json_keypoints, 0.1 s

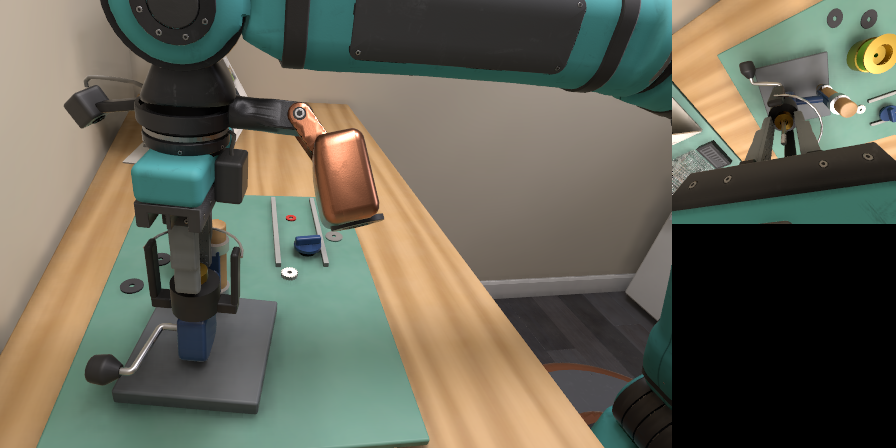R 799 -253 150, 1 0 -100, -51 -86 0, 29. Base. Camera 881 82 408, -49 -70 -52, -85 51 11
{"arm": {"points": [798.0, -252.7, 269.5, 811.2, -231.4, 149.6, 786.1, -273.7, 149.4]}, "base": [0.0, 0.0, 0.000]}

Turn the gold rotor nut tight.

{"arm": {"points": [799.0, -252.7, 269.3, 807.1, -238.5, 149.2, 790.1, -267.0, 149.3]}}
